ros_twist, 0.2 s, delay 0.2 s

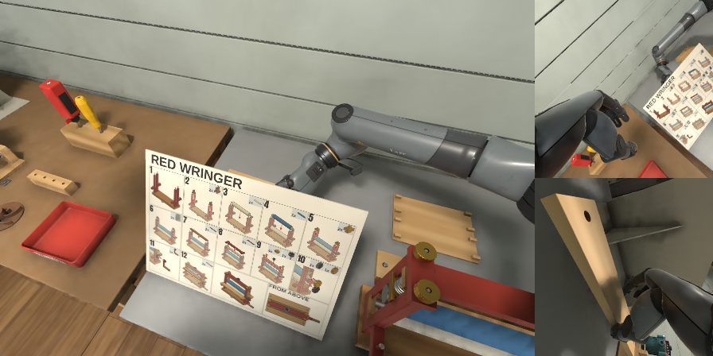R 514 -36 77, 21 65 -73, -91 41 10, 32, tips 15 14 123, 26 79 125, 6 45 64, -14 42 57. L 376 351 447, 1 -1 -100, -82 57 -1, 37, tips 17 -20 124, 26 -74 125, 6 -74 125, -13 -40 67. Base. Head 0 50. Camera 128 0 612, 64 0 -77, 0 -100 0

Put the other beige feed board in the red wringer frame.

right_twist: {linear: {x: -0.013, y: -0.097, z: 0.165}, angular: {x: 0.04, y: 0.00, z: -0.48}}
right_gripper: {position: 0.016}
right_thumb: {thumb_x: 0.000, thumb_y: 0.000, thumb_z: 0.000}
right_index: {index_x: 0.000, index_y: 0.000, index_z: 0.000}
right_middle: {middle_x: 0.000, middle_y: 0.000, middle_z: 0.000}
right_ring: {ring_x: 0.000, ring_y: 0.000, ring_z: 0.000}
left_twist: {linear: {x: 0.000, y: 0.000, z: 0.000}, angular: {x: 0.00, y: 0.00, z: 0.00}}
left_gripper: {position: 0.037}
left_thumb: {thumb_x: 0.000, thumb_y: 0.000, thumb_z: 0.000}
left_index: {index_x: 0.000, index_y: 0.000, index_z: 0.000}
left_middle: {middle_x: 0.000, middle_y: 0.000, middle_z: 0.000}
left_ring: {ring_x: 0.000, ring_y: 0.000, ring_z: 0.000}
cmd_vel: {linear: {x: 0.000, y: 0.000}, angular: {z: 0.00}}
head: {pan: 0.00, tilt: 0.00}
